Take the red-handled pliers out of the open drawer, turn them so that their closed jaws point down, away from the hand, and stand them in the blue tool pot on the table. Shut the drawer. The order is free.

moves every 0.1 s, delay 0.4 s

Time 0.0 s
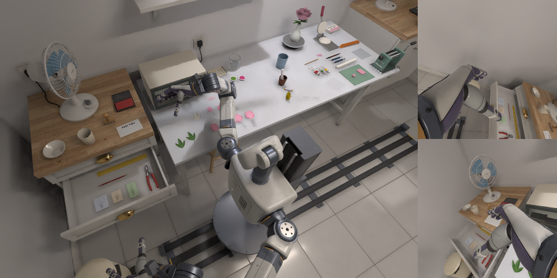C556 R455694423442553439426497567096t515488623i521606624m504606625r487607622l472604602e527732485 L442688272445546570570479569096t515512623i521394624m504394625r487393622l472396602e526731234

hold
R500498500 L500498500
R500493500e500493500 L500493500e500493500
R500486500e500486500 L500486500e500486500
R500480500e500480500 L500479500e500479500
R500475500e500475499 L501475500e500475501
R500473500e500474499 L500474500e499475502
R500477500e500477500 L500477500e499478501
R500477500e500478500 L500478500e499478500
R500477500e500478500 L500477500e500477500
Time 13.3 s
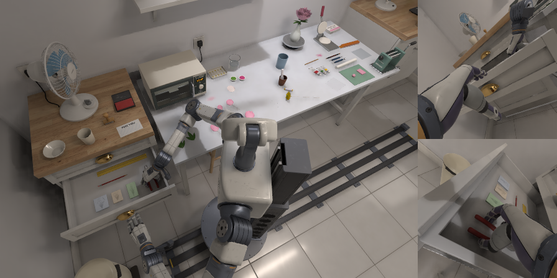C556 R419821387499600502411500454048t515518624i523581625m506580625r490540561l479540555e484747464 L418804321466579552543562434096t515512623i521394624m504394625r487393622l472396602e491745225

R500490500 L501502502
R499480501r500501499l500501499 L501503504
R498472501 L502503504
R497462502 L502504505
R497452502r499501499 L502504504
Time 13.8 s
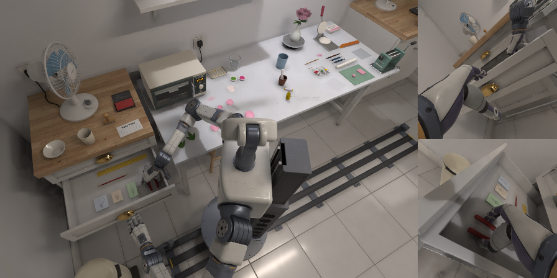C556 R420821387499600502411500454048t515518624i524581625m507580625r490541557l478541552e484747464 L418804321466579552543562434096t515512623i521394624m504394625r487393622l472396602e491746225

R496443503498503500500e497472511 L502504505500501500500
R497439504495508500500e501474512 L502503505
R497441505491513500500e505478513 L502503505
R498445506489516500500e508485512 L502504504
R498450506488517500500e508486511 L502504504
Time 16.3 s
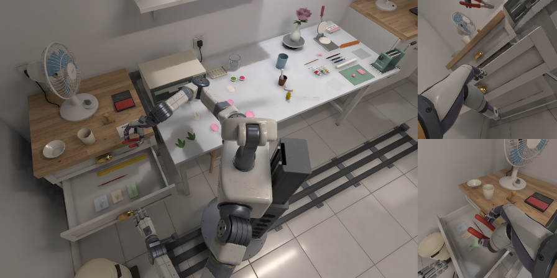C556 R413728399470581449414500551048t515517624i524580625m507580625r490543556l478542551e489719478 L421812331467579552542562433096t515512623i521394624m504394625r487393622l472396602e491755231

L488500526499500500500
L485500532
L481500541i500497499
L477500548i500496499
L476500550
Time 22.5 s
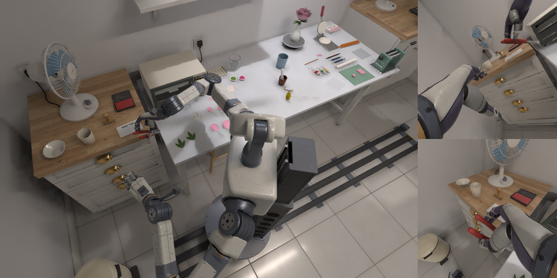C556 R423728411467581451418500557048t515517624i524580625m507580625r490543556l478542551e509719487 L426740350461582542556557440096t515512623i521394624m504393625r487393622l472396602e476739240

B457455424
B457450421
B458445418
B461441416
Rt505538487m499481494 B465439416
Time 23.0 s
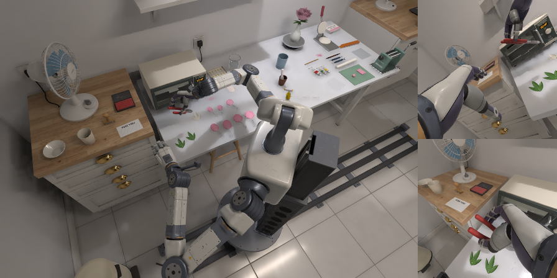C556 R461728449457581460432500573048t515517624i524580625m507580625r490543556l478542551e563719505 L451741389471582549542557429096t515512623i521394624m504393625r487393622l472396602e475739272

B468436416
B473436417
B479438420
B483439422
B487442427
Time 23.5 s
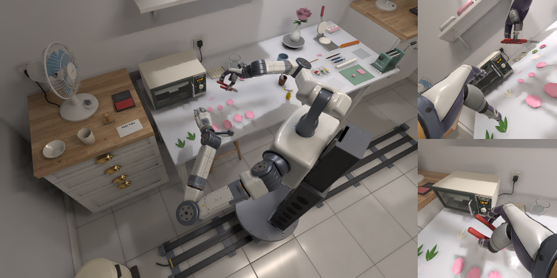C556 R524728495447581474457500590048t515517624i524580625m507580625r490543556l478542551e639719519 L496740440487582555519557420096t515512623i521394624m504393625r487393622l472396602e485739323

B491447433
B495452439
B498457444
B500464451
B501470459
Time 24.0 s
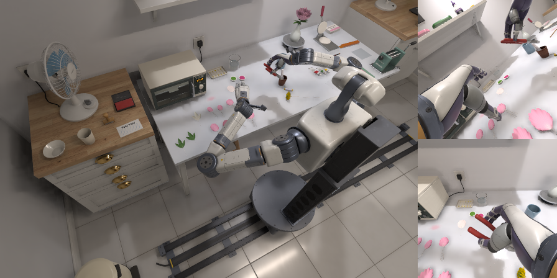C556 R600728533441581493488500599048t515518624i523581625m506580625r490543556l478542551e709719520 L556740490505582557492557418096t515512623i521394624m504393625r487393622l472396602e505739378

B501477468
B501483477
B501489485
hold
Rt503537487
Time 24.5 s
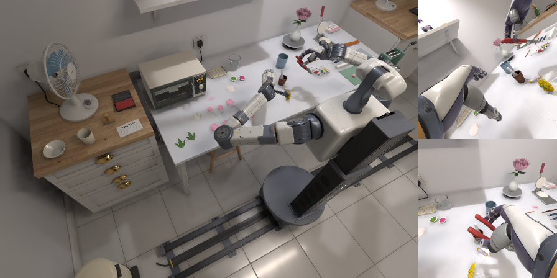C556 R644728547441581503506500600048t515518624i523581625m506580625r490543556l478542551e751719514 L593740513515582555478557421096t515512623i521394624m504393625r487393622l472396602e524739414

hold
hold
hold
hold
hold
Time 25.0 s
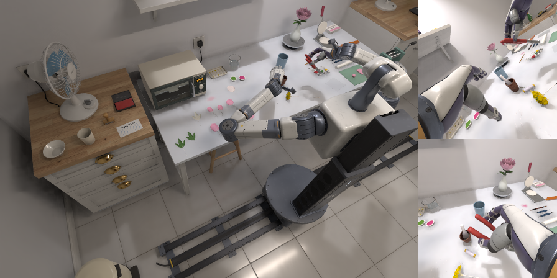C556 R658728550441581507512500599048t515518624i523581625m506580625r490543556l478542551e761719512 L606740519519582554473557422096t515512623i521394624m504393625r487393622l472396602e529739423

hold
R494498512501501502500
R488496525501501505500
R481495539502502509500
R477493546502502512500
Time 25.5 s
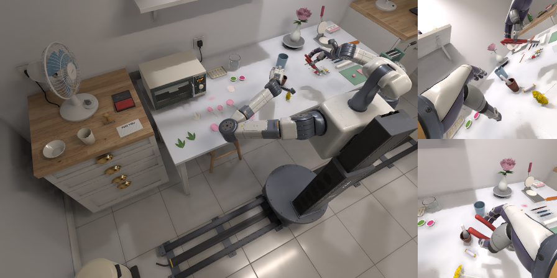C556 R658728550441581507512500599048t514518624i523580625m506580625r490543556l478542551e761719512 L605740519519582554473557423096t515512623i521394624m504393625r487393622l472396602e529739423

R476492550503503514500e478509511
R476490550504504516500e478510510
R476491551504505518500e477513509
R475492551504505518500e473515509
R475494551504505518500e470515509
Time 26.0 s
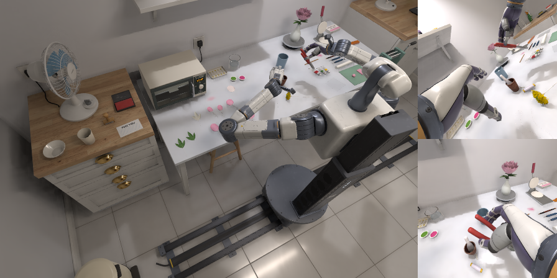C556 R652727561435576509514500599048t514518624i523580625m506580625r490543556l478542551e755722515 L605740519519582554473557422096t515512623i521394624m504393625r487393622l472396602e529739423

R475496550505504518500
R476500548504504518500
R477502545504504516500
R481505536503504512500
R486505527502503508500
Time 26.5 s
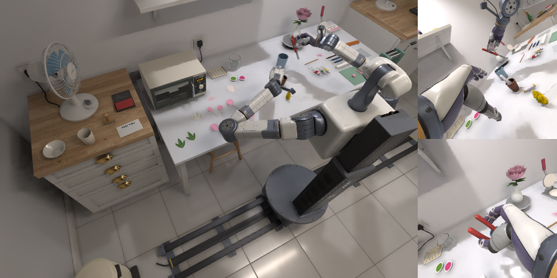C556 R638722588417552518521499598048t514518624i523580625m506580625r490543556l478542551e742727520 L605740519519582554473557423096t515512623i521394624m504393625r487393622l472396602e529739423

R493504514
hold
R500499500t505537488
hold
hold
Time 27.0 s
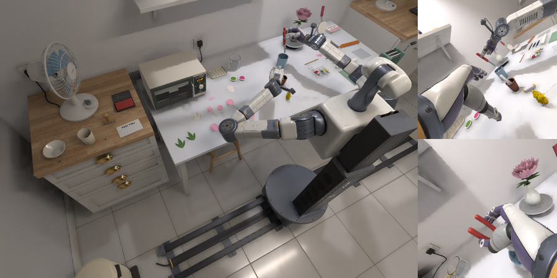C556 R628723607408532524525500597048t514517624i523580625m506580625r490543556l478542551e727734523 L605740519519582554473557422096t515512623i521394624m504393625r487393622l472396602e529739423

hold
hold
R500498500
hold
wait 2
R500512499500500501500e503504498
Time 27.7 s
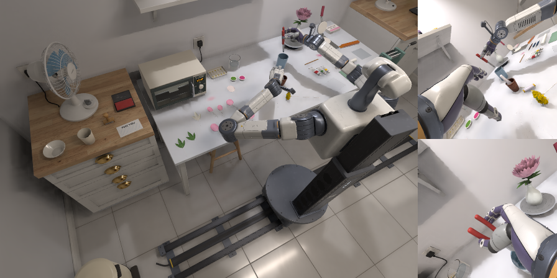C556 R627723610408530525526500596048t514517624i523580625m506580625r490543556l478542551e725734523 L605740519519582554473557423096t515512623i521394624m504393625r487393622l472396602e529739423

R501526499501500502500
R503537498501500502500
R505537498501500503500
R505536498501500503500
R505534498501500503500
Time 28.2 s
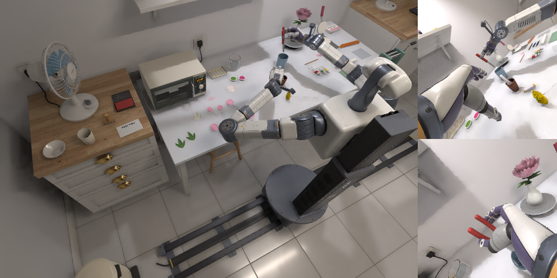C556 R627724609408530525526500596048t514517624i523580625m506580625r490543556l478542551e725734523 L605740519519582554473557423096t515512623i521394624m504393625r487393622l472396602e529739423

R504528499
R503521499500500502500
R501515500
R500513499
R500512500
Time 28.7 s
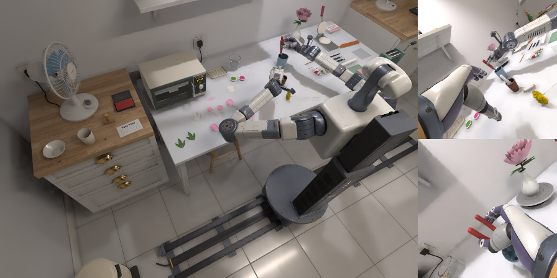C556 R628740609407526525526500597048t514517624i523580625m506580625r490543556l478542551e726746518 L605740519519582554473557423096t515512623i521394624m504393625r487393622l472396602e529739423

R501514500
R501514501
hold
hold
R502506501e504496502
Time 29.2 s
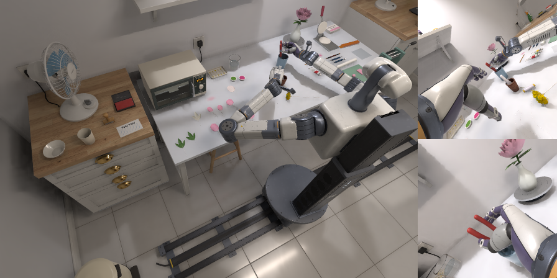C556 R629748608406523525526499597048t515517624i524580625m507580625r490543556l478542551e726750515 L605740519519582554473557423096t515512623i521394624m504393625r487393622l472396602e529739423

R503500500
R506500499
R507501497
R507505497
R505508498
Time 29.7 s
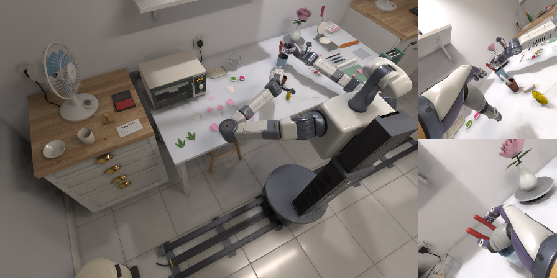C556 R629749608406522525526498597048t516517624i525580625m507580625r490543556l478542551e726751515 L605740519519582554473557423096t515512623i521394624m504393625r487393622l472396602e529739423

R503512500
R502514500
R501514501
R501514501
hold
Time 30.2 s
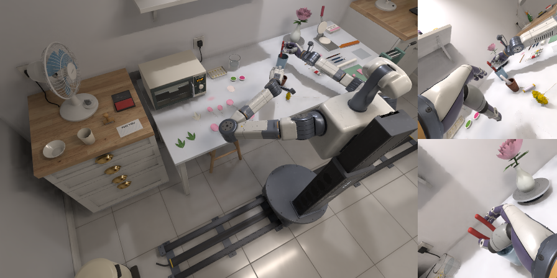C556 R631748607406523525526499597048t515517624i524580625m507580625r490543556l478542551e729750515 L605740519519582554473557423096t515512623i521394624m504393625r487393622l472396602e529739423

hold
R501505502
R501498502
R501493502t505538488
R502489500
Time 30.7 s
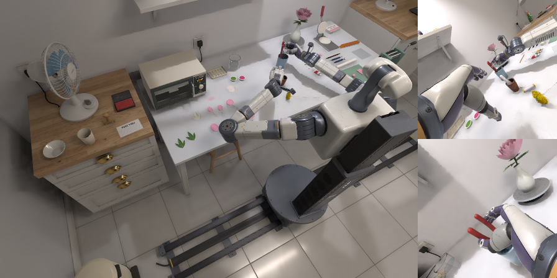C556 R631749607406522525526498597048t515517624i525580625m508580625r490543556l478542551e729751514 L605740519519582554473557423096t515512623i521394624m504393625r487393622l472396602e529739423

R504488498
R506492497
R508499498
R508503498
R506507498
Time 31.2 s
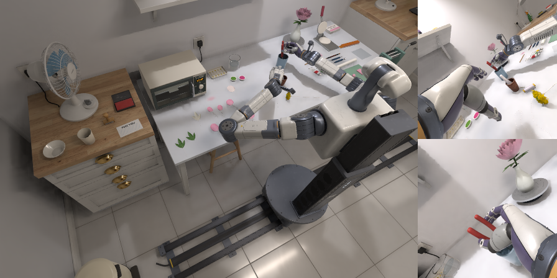C556 R632747608406524525526500597048t515517624i523580625m506580625r490543556l478542551e729749515 L605740519519582554473557422096t515512623i521394624m504393625r487393622l472396602e529739423

R503510499
R501511500
R500511500
R500509500
R500507499
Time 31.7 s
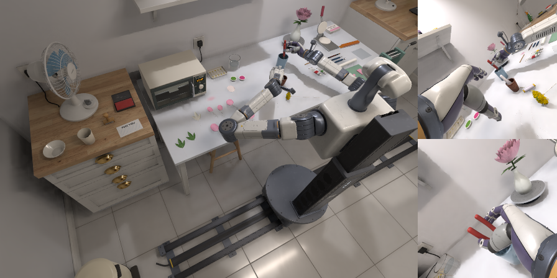C556 R635746607406524525526500597048t515517624i523580625m506580625r490543556l478542551e733749515 L605740519519582554473557423096t515512623i521394624m504393625r487393622l472396602e529739423

R500505499
hold
hold
R500500500
hold
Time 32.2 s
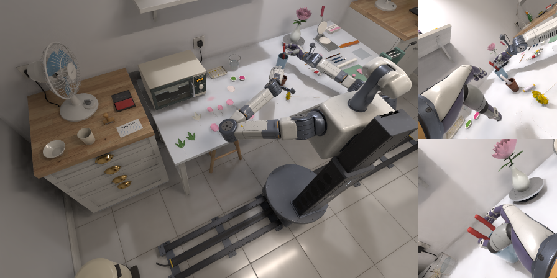C556 R635751607406524525526500597048t515517624i523580625m506580625r490543556l478542551e732752513 L605740519519582554473557423096t515512623i521394624m504393625r487393622l472396602e529739423

hold
R500501500t503538488
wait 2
R496501501
R493500502e495497503
R492501503
R494500502
R497500501
hold
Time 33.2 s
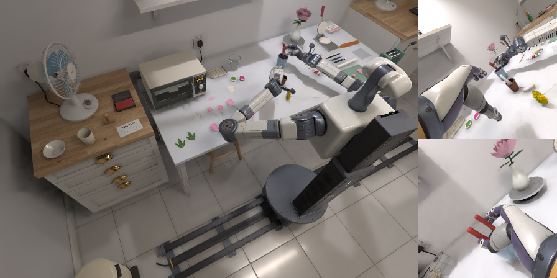C556 R634752607406524525526500597048t515517624i523580625m506580625r490543556l478542551e731752513 L605740519519582554473557423096t515512623i521394624m504393625r487393622l472396602e529739423

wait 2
Rt501520496i500490499m500491498
R500499500t501500500i500499500m500499500
R500498500t500498500i500502500m500502500
Rt500497500i500504500m500504500
Rt500488499i500511500m500511500r500499502l500499501
R501499499t500478499i500521500m500522500r500500504l501498505
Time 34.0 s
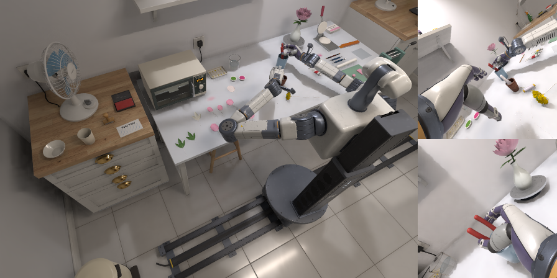C556 R632752607406524525526500597049t515516624i524580625m506580625r490543556l478542551e729751514 L605740519519582554473557423096t515512623i521394624m504393625r487393622l472396602e529739423

R507497497t500477499i500517500m500522501r500499504l500499503
R514493494m500514500l501498503
R521487489t500494499i500504499r500497504l501498503
R525482484499500498500
R526479476498500492500r500499504
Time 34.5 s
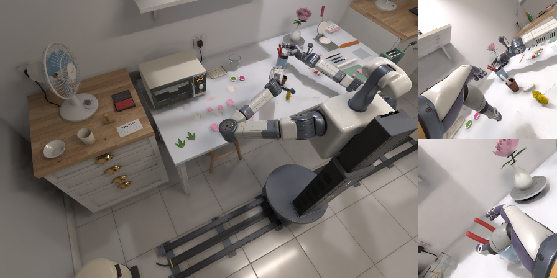C556 R632751607406524525526500597085t515498624i524599626m506598625r490543559l478540554e729751514 L605740519519582554473557423096t515512623i521394624m504393625r487393622l472396602e529739423

R525477471496499486500l500500501e540470499
R521477468495499482500l500500501e534464502
R518478469495499481500r500500501e527464503
R515481470495499481500l500501501e518469503
R515482471495499482500e515472502
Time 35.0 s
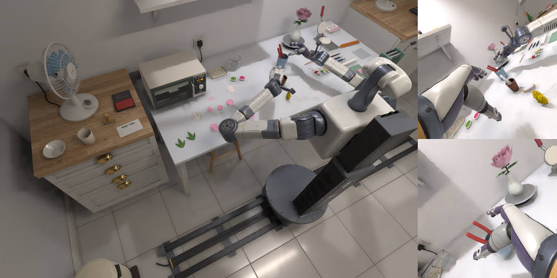C556 R642745601407528526527500596096t515488623i524604625m506606625r490540564l479538558e741748512 L605740519519582554473557423096t515512623i521394624m504393625r487393622l472396602e529739423

R514484474495500485500e512477501
R512486480497500489500e510482500
R507492489498499494500
R503497496
hold
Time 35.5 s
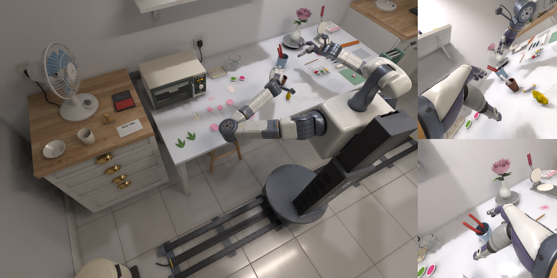C556 R653735585421558522526500596096t515488623i524604625m506607625r490540566l478539559e754733513 L605740519519582554473557423096t515512623i521394624m504393625r487393622l472396602e529739423

hold
hold
hold
hold
hold
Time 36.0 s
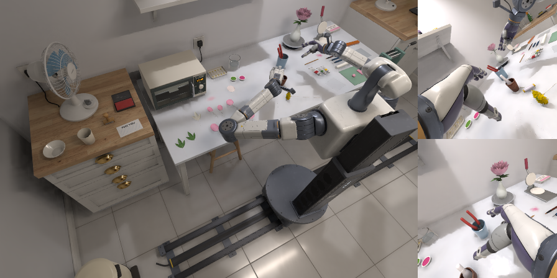C556 R655733581425564520526500597096t515488623i524604625m506607625r490540566l478539559e757728513 L605740519519582554473557423096t515512623i521394624m504393625r487393622l472396602e529739423

hold
hold
hold
hold
hold
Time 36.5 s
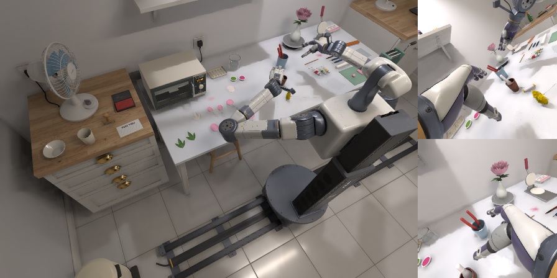C556 R655733581425564520526500597096t515488623i524604625m506607625r490540566l478539559e757728513 L605740519519582554473557423096t515512623i521394624m504393625r487393622l472396602e529739423

hold
hold
hold
hold
hold
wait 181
done
